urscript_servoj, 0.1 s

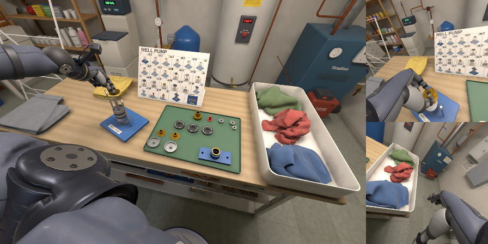R joints -21 123 22 116 89 -47 49, 516 -325 274, 0 0 -100, 100 0 0, 96, tips 15 -12 123, 21 106 124, 4 106 125, -13 107 122, -28 104 102. L joints 47 127 -64 117 81 -33 74, 360 594 234, 31 -22 -93, -55 -83 1, 7, tips 15 -31 124, 16 -60 126, 6 -45 63, -10 -43 56, -22 -42 51. Torso joints 714. Base. Head 36 47. Camera 115 47 586, 55 40 -73, 59 -81 0
servoj([-0.3676, 2.1470, 0.3799, 2.0264, 1.5516, -0.8134, 0.8572]) # right
rq_move(0) # right
set_thumb([0.015, -0.012, 0.123]) # right
set_index([0.021, 0.106, 0.124]) # right
set_middle([0.004, 0.106, 0.125]) # right
set_ring([-0.013, 0.107, 0.122]) # right
set_little([-0.028, 0.104, 0.102]) # right
servoj([0.8140, 2.2201, -1.1122, 2.0384, 1.4194, -0.5836, 1.2936]) # left
rq_move(236) # left
set_thumb([0.015, -0.031, 0.124]) # left
set_index([0.016, -0.060, 0.126]) # left
set_middle([0.006, -0.045, 0.063]) # left
set_ring([-0.010, -0.043, 0.056]) # left
set_little([-0.022, -0.042, 0.051]) # left
set_torso([0.714])
set_base([0.000, 0.000, 0.0000])
set_head([0.6272, 0.8216])

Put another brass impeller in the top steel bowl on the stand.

servoj([0.8073, 2.2192, -1.1291, 2.0283, 1.3519, -0.5950, 1.3956]) # left
rq_move(255) # left
set_thumb([0.016, -0.042, 0.121]) # left
set_index([0.017, -0.048, 0.122]) # left
set_middle([0.006, -0.045, 0.062]) # left
set_ring([-0.011, -0.042, 0.056]) # left
set_little([-0.021, -0.041, 0.051]) # left
set_base([0.000, 0.000, -0.0003])
set_head([0.6256, 0.8216])
